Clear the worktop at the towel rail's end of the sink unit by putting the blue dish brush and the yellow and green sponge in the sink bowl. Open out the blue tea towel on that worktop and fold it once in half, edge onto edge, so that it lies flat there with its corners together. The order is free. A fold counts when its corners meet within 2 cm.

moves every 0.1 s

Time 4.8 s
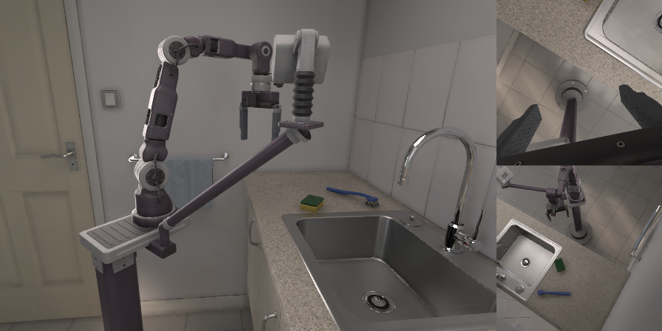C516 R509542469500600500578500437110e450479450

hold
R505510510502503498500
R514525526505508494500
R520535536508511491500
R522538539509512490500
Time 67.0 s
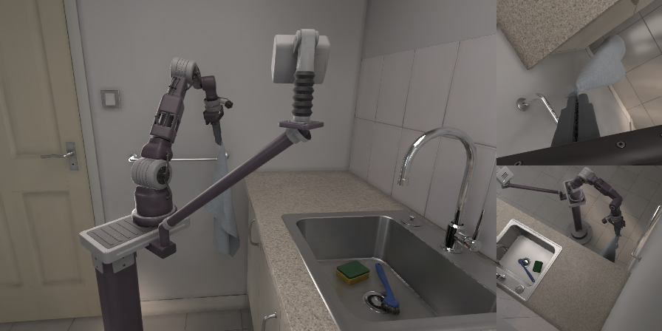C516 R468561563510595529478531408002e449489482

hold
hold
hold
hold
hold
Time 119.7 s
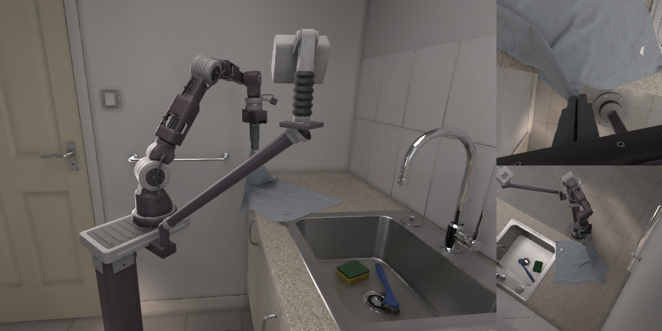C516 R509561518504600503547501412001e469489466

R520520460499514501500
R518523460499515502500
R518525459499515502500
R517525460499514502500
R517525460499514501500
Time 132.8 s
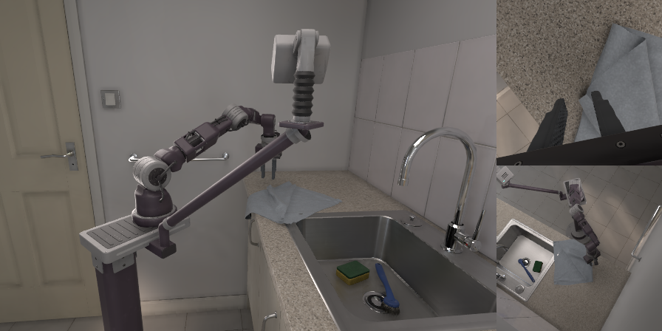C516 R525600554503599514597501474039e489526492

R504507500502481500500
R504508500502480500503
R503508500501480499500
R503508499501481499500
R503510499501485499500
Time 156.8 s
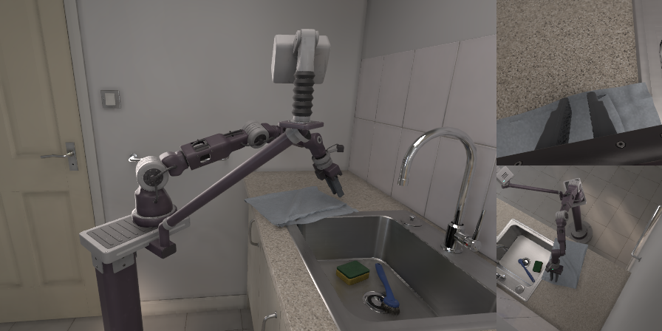C516 R594604516550585518534500406025e506537474

hold
R498506496499493502500
R495511492497486503500
R493513490496484504500
R493512492497486503500
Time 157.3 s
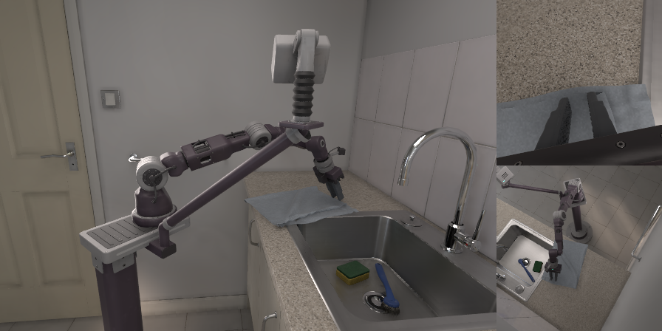C516 R592607513544587522548498412025e508538470

R496512494498491502500
R498510498
R500506500
hold
R500500500500500500497
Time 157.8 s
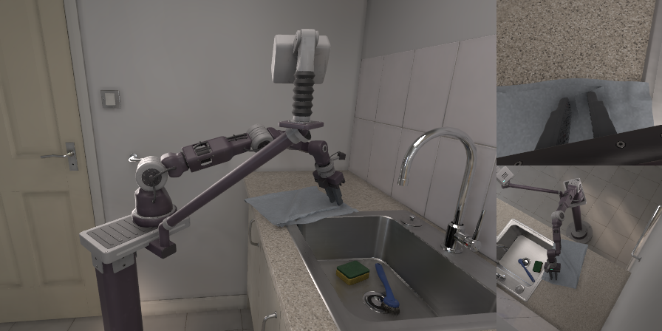C516 R592611512541588524555497416025e509540468

R500500500500500500509
hold
hold
hold
hold
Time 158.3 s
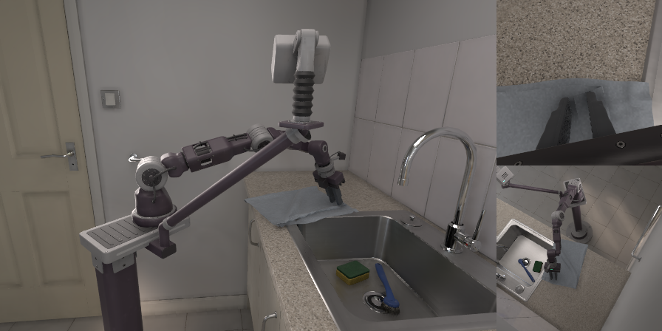C516 R592611512541588524555497416024e509540468

hold
hold
hold
R500501500
hold
hold
R500502500
hold
R500501500
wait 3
R500501500500500500490
R500501500500500500490
R500501500500500500490
hold
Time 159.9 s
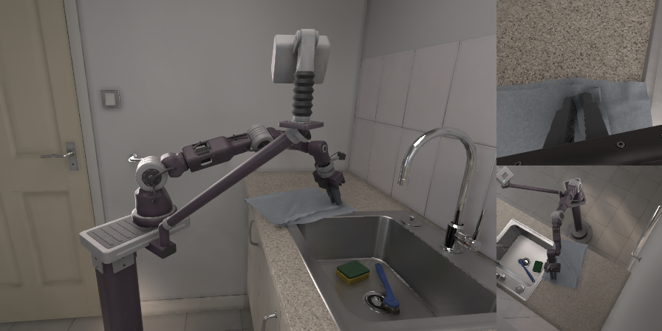C516 R592611512541588524555497416014e509540468

R500500500500500500493
R500501500500500501493
hold
R500501500500500500500
hold
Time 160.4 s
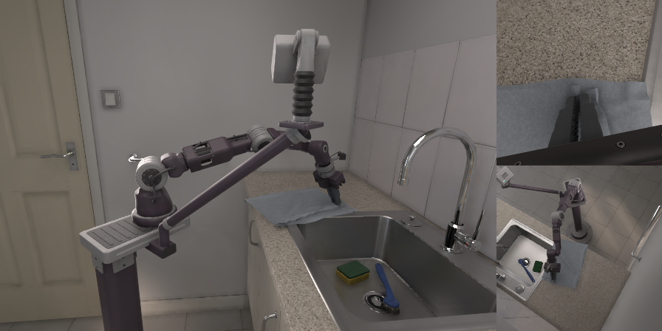C516 R592611512540588524555497416006e509540468

hold
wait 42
R500497500
R499494500
R499489499
R498486497500500500495
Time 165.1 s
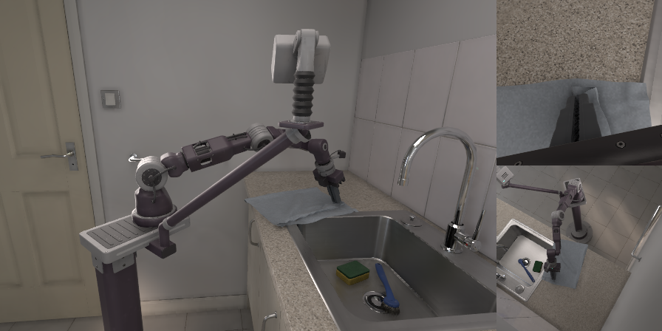C516 R591609512541588524555497416004e509538468

R497482495
R497481494
R498488496
R499496498
hold
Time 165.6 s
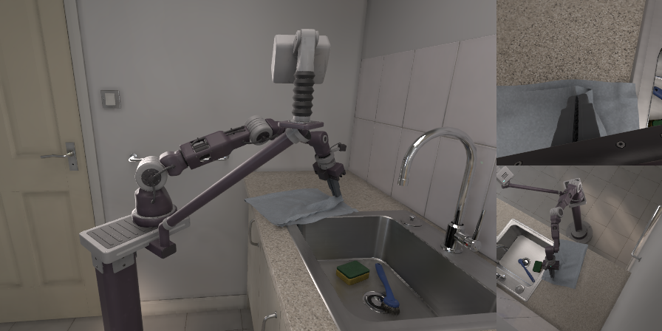C516 R590602510541588524555497416002e508533465

hold
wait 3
R501507499
R502515499
R503519498
R503518498500500500522
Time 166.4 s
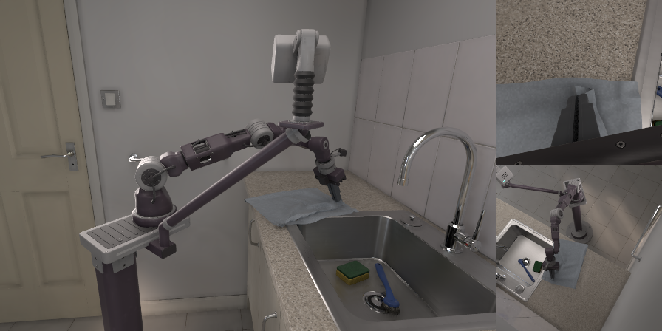C516 R591608509540588524555497416002e509535466

R502511498
R501505499
hold
hold
hold
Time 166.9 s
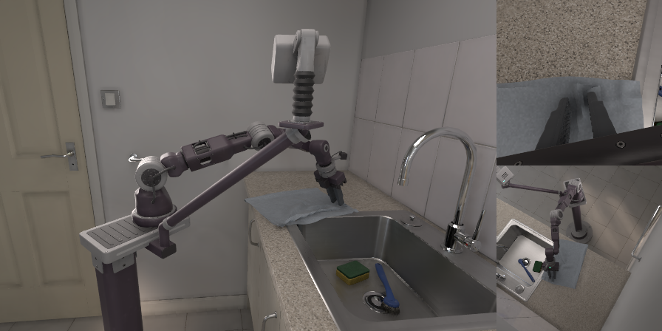C516 R592610509541588524555497416024e509537466

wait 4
R500499500
R500494500
R500488500
R500484500
R500485500
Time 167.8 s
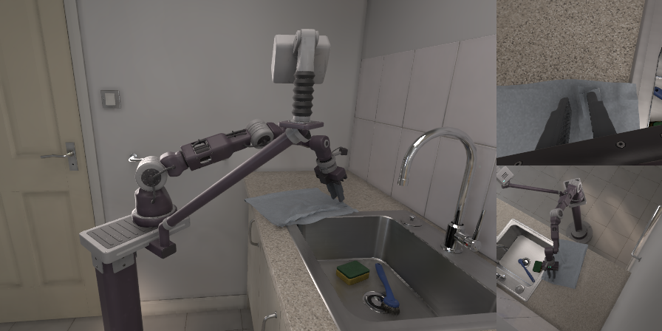C516 R592605509541588524555497416024e509535466

R500491500
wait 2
R500500500
hold
R502504502500501500504
R505511504501502499500
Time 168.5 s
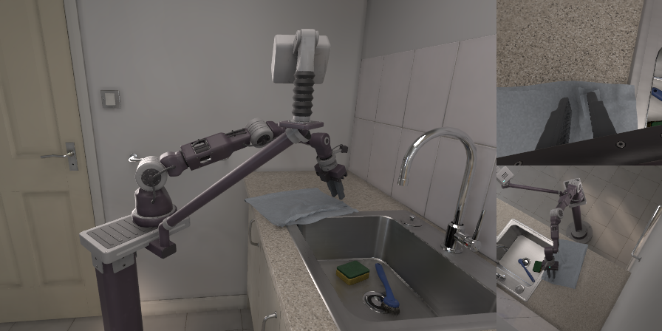C516 R592604509541588524555498416024e509535466

R506515505501503499500
R505515504
R503512503500501499500
R501510501
R500507500
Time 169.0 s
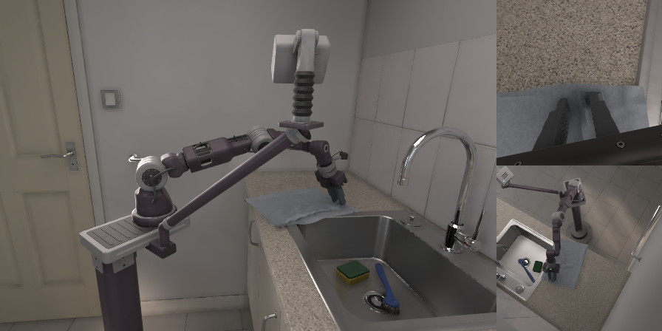C516 R594611511542588523552497415028e509541469

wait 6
R500502500500500500512
hold
hold
R500501499
hold
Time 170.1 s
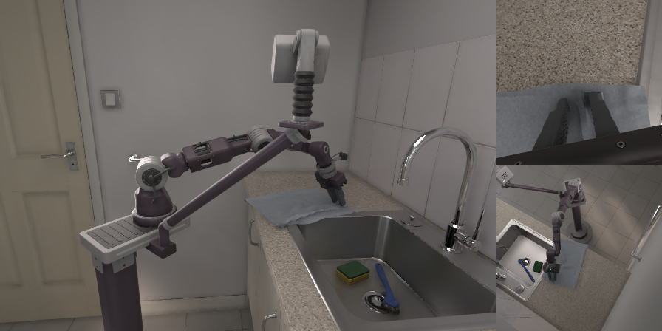C516 R594611511543587524552497415028e509541468

hold
R500502500
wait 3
R500501500
hold
hold
R500501500500500500511
R500502500
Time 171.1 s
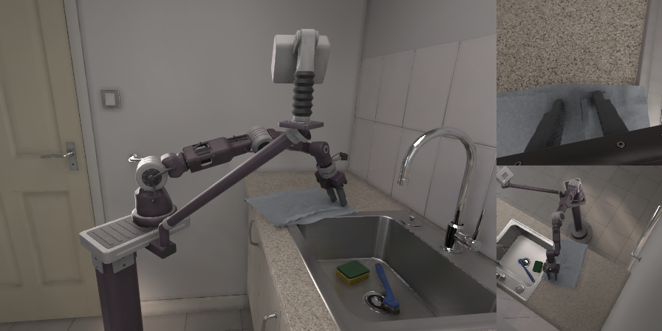C516 R594611511543587524552498415040e509541468

hold
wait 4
R499501500
hold
hold
hold
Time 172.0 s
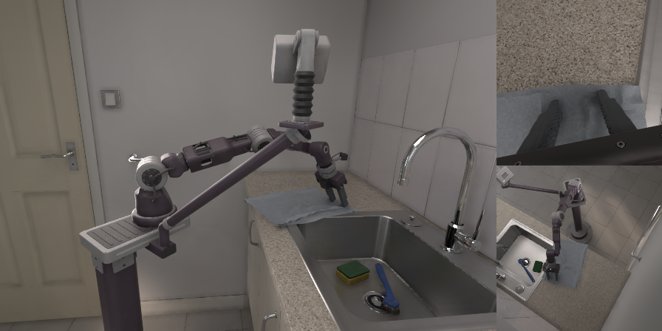C516 R594611511543587524552498415051e509540468

R500496500500500501497
R500490499500501501490
R502489497500502500490
R504492495501503500472
R505494493501503501500
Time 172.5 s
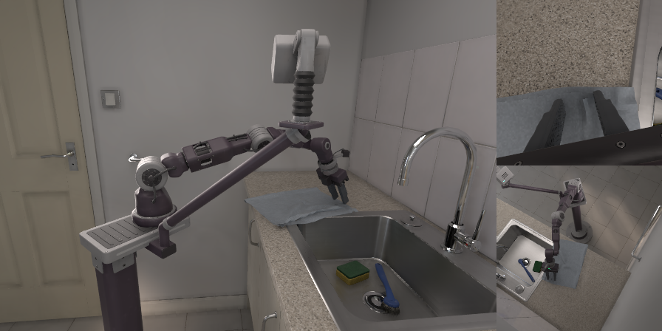C516 R595607509543587523549499413041e509540468

R505495493501503501500
hold
hold
hold
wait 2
R500505503
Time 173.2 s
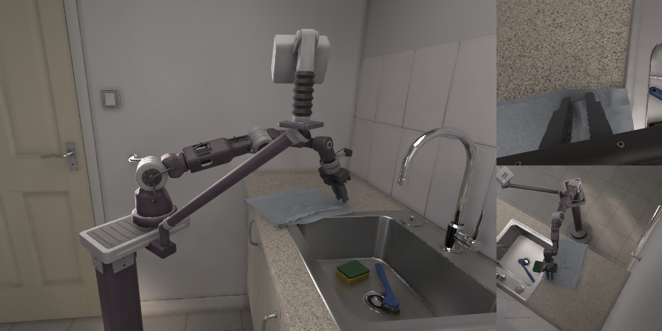C516 R596607508543588523548500412020e510541468

R500510506500499500500
R499512505
R499510502501499500500
hold
R501502500
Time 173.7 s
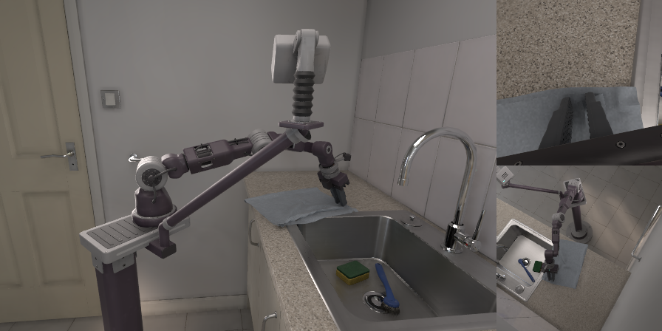C516 R596611510542587524549500413020e510544469

hold
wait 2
R500500500500500500490
R500500500500500500490
R500500500500500500490
hold
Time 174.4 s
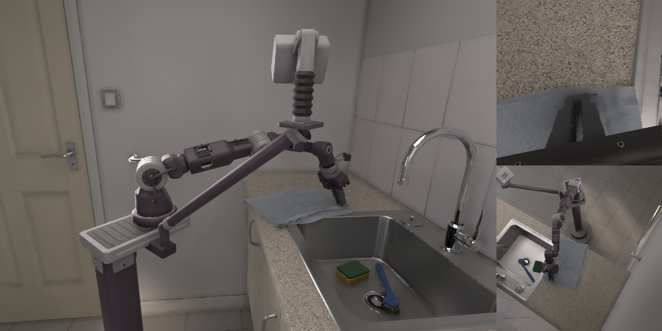C516 R596611510542587524549500413010e510544469

R500500500500500500495
R500500500500500500495
hold
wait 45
R500498500
R500494499
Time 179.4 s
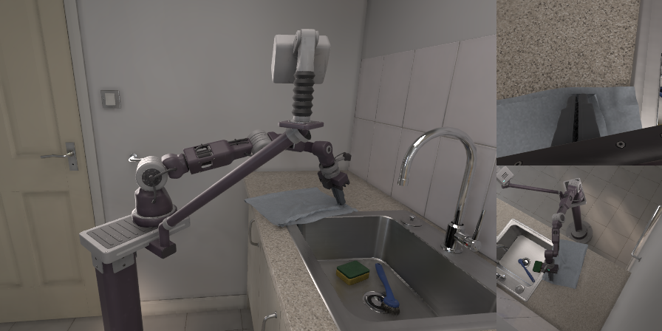C516 R596610510542587524549500413002e510544469

R501490499
R501489498
R500491499
hold
hold
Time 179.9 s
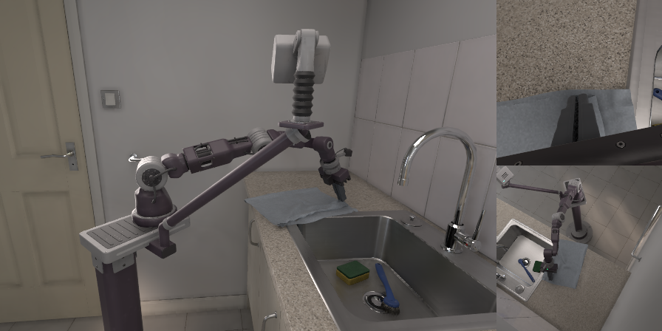C516 R596607509542587524549500413002e510543469

hold
R498490498
R495480496
R493475495
R493477496
R496486498
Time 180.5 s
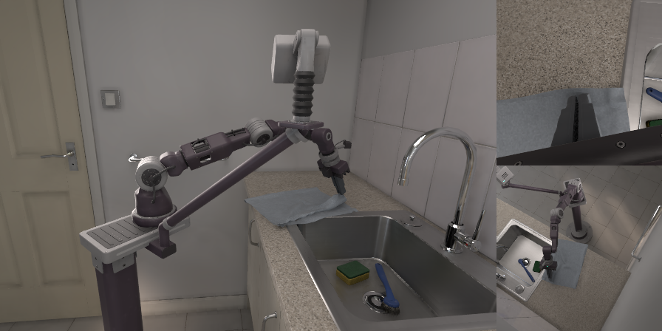C516 R594598508542587524549500413002e508533466

R498495499
hold
hold
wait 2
R504491493500501499500
R509482486501503498500
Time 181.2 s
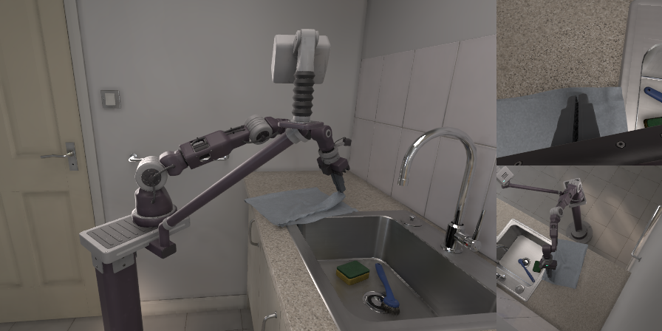C516 R594595506543587524548500413002e508532465

R510483484501504498500
R509491486501504498500
R509503489500504499500
R509513492500503499500
R509522494500503500500
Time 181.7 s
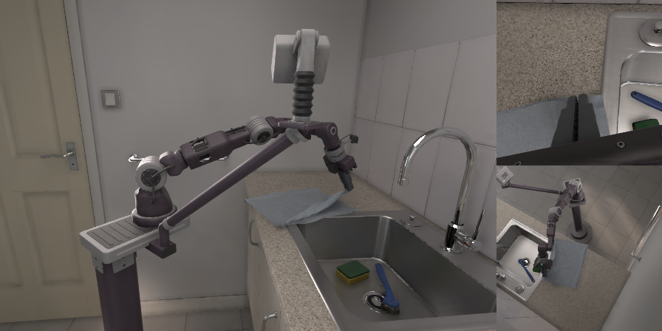C516 R599593500546586522543500410002e509533463

R509525494500503500500
R508526495500503500500
R508524496500503500500
R505516498
hold
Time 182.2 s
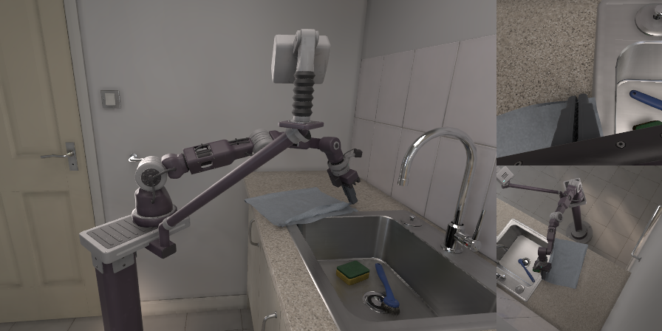C516 R603605498547586520538500408002e511543465

hold
hold
R500500500
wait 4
R502504501500501499500
R503508501501501498500
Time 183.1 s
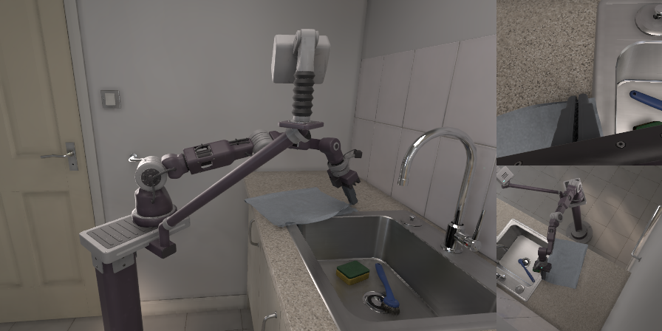C516 R603605498548586520538500408002e511544465

R504510501501500497500
R504509501
R502506501
hold
hold
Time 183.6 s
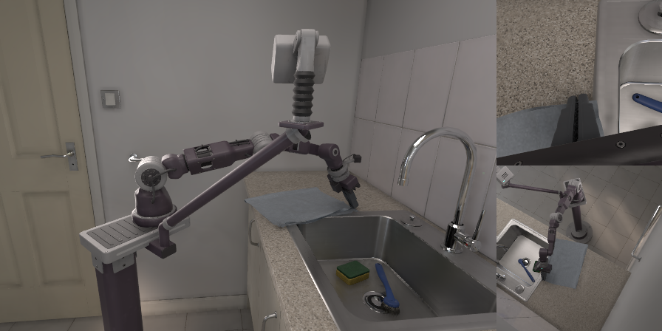C516 R604609498550584521538500408002e511545465

hold
hold
R500500500500500500520
hold
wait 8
R501498497
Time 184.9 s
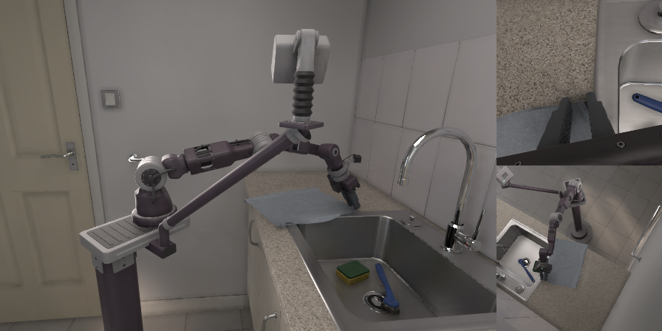C516 R604609498550584521538500408022e511544465

R504494491
R505487488
R504479489
R503471492
R503467495500500499500
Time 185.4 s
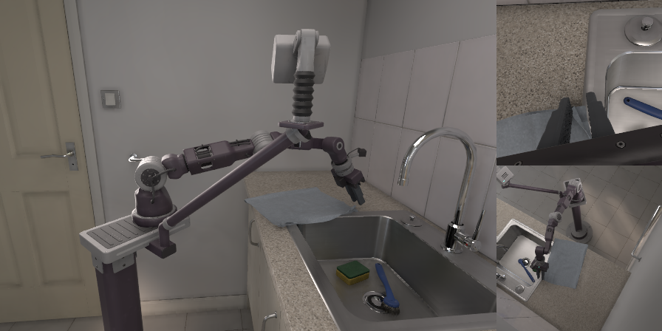C516 R606601494550584521538500408022e512544464

R502474495e499503505
R501487496e500504503
Re500504501
R500500500
hold
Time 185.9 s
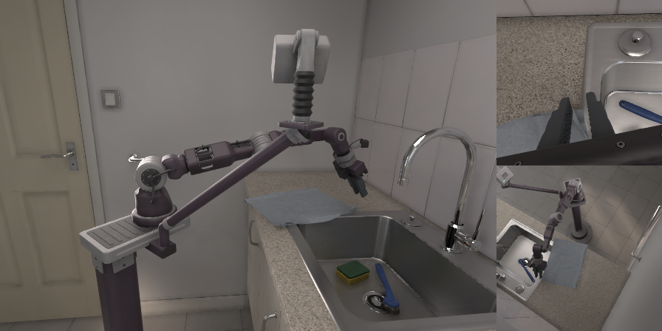C516 R607594492550584521538500408022e511545465

R499499503500500500492
R495502509500499500500e497483495
R490506510500500501500e495470492
R486509507
R484510510
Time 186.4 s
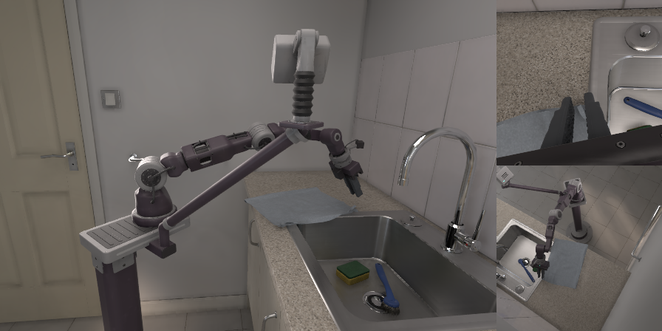C516 R603596496550584520538500407014e510536464

R482514514500500501492
R483520514
R486525512
R492521507500500501500
hold
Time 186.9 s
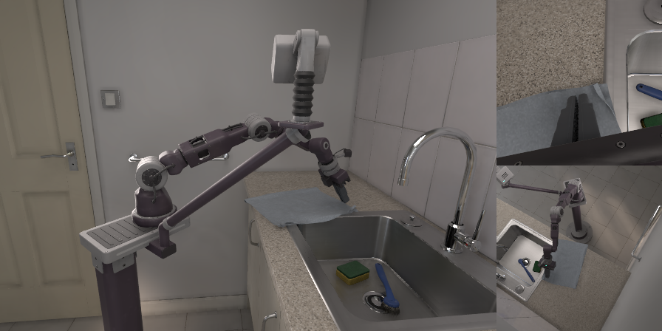C516 R596606502549585520538500407003e507531466

R499502500
R500500500
hold
hold
R505503505500500499500
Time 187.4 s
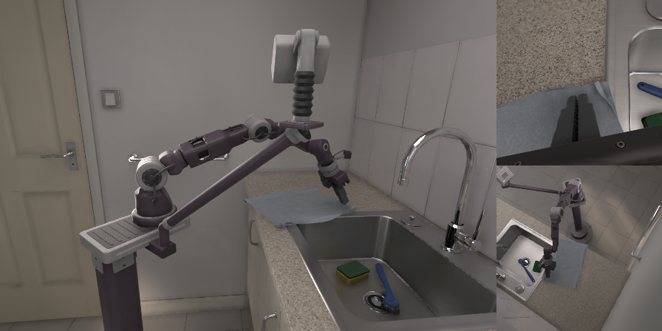C516 R596606502549585520538500407003e507531466

R510507510
R511509511500500499500
R509508506
R507507500
R505506494
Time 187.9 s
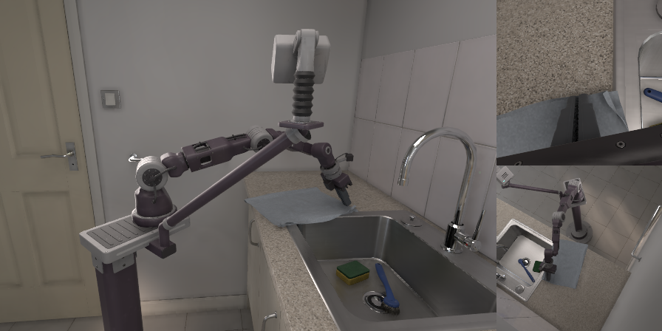C516 R600610505550584520538500407003e509541469

R505503490
R505502489500500499497
R505500489
R505500489500500500500
R505499489500500500509
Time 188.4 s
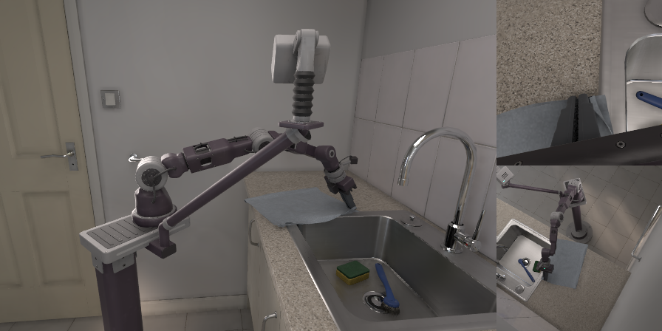C516 R603611500551584520538500407003e511542466

R505500489
R505499489
R505500488
R504498489
R504494489
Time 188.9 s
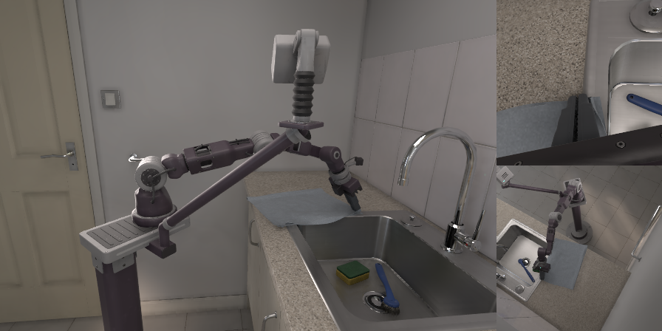C516 R605610494551584520538500407002e512544463

R503487491
R502480494
R500471499
R498468504
R498478504
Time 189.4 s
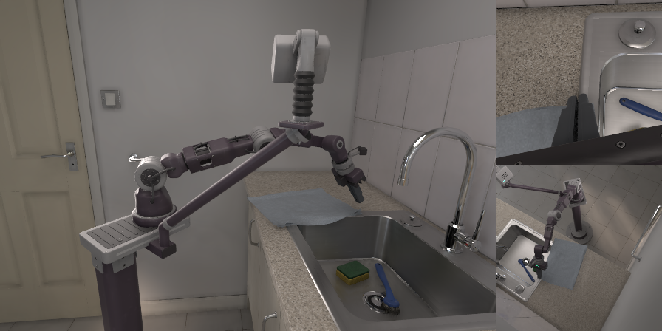C516 R606599492551584520538500407002e511540462

hold
hold
hold
R482503514498495504513
R463506526495491509525
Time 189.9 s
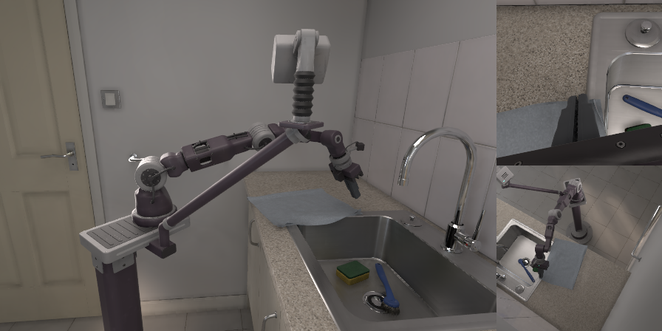C516 R601598496547586521542499409002e510538463

R452507532493489511500
R451507531493489511538
R450507531493489511500
R450507532493488511527
R450507532493488511500
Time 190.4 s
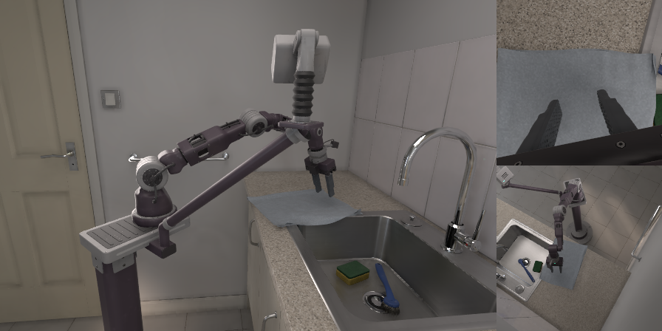C516 R576601511527595516559497419052e504527470

R451507531493489511513
R450507531493489511500e492502519
R453507530493489511507
R459510526494490509500
R468514520496493507500
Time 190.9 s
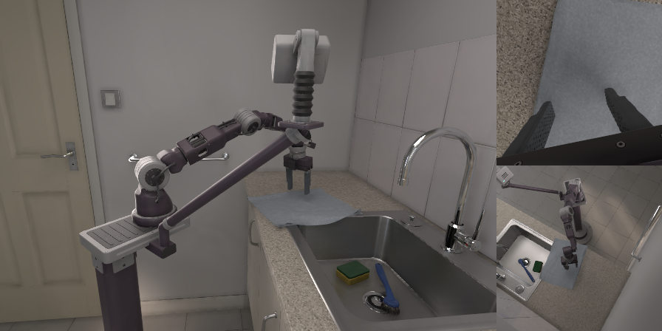C516 R553605525509599508573499432072e499528480

R481519511498496505500
R493521504
R499515500
R500506500500500500500
hold
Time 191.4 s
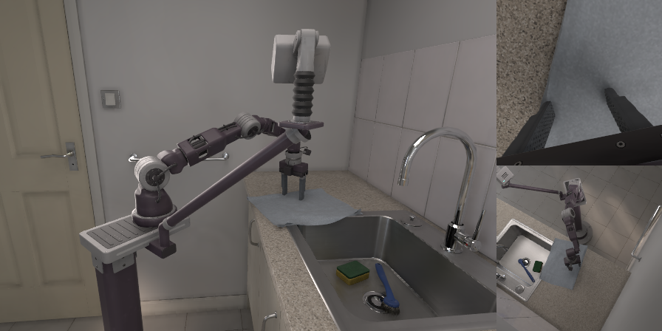C516 R550612527506600506575500433072e499532483

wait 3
R500501500
R500502500
R500503500
R502503506501501498500
R504502518503504496500
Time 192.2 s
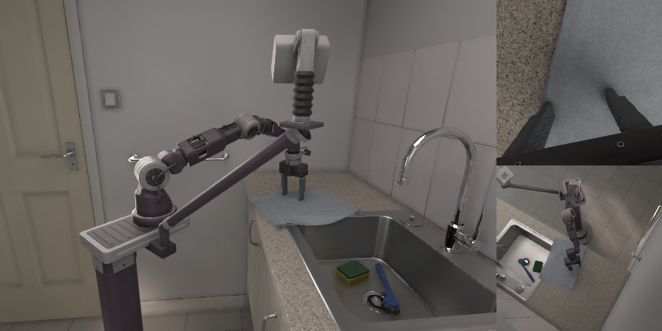C516 R550613528507600507574500433072e499532483

R505502527505506494500
R505501531506506493500
R505500531506506493500
R505500532506506492500
R506499532506506492500
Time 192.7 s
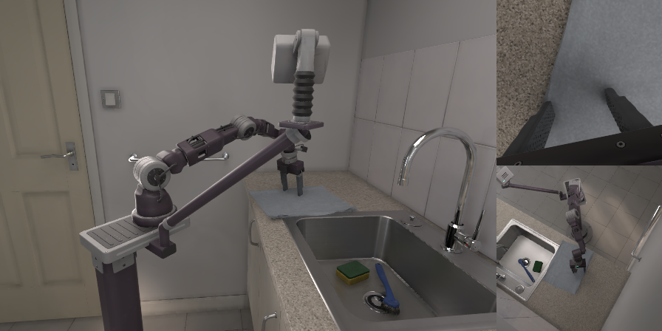C516 R552612542518597515567499426072e495534490

R506498531506506492500
R506498531506507493500
R505497531506507493500
R504498524505505494500
R502499513
